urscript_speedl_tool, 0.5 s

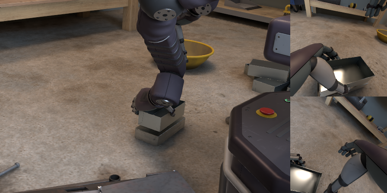R 109 386 1311, 0 100 0, -74 0 67, 114, tips 15 -24 137, 21 109 141, 4 109 141, -13 110 136, -28 111 118. L 87 543 1212, 38 71 60, 84 0 -54, 76, tips 15 3 140, 20 -87 140, 4 -88 140, -13 -88 136, -28 -88 121. Camera 636, 3 38 92, 100 -7 0

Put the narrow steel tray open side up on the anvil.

speedl(in_tool([0.000, 0.000, 0.000, 0.00, 0.00, 0.00]), a=5) # right
rq_move(0) # right
set_thumb([0.000, 0.000, 0.000]) # right
set_index([0.000, 0.000, 0.000]) # right
set_middle([0.000, 0.000, 0.000]) # right
set_ring([0.000, 0.000, 0.000]) # right
set_little([0.000, 0.000, 0.000]) # right
speedl(in_tool([-0.018, -0.002, 0.014, -0.02, 0.00, 0.01]), a=5) # left
rq_move(117) # left
set_thumb([0.000, 0.055, 0.008]) # left
set_index([0.001, -0.031, 0.006]) # left
set_middle([-0.001, -0.015, 0.003]) # left
set_ring([-0.001, -0.009, 0.001]) # left
set_little([0.000, -0.002, 0.000]) # left
